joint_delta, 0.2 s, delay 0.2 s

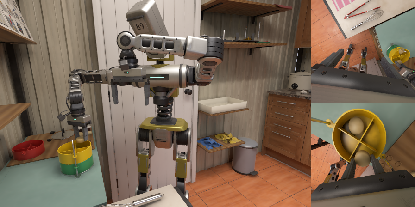R joints 76 93 -95 130 78 -75 46, 283 -364 136, 0 0 -100, -13 -99 0, 43. L joints 111 8 -88 85 -70 97 -101, 403 -31 364, 0 0 -100, 0 -100 0, 110. Torso joints 472. Base. Camera 983 212 503, -94 -24 -23, -24 97 -3

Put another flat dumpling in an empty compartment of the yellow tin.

R469485477483465544509499 B500500500
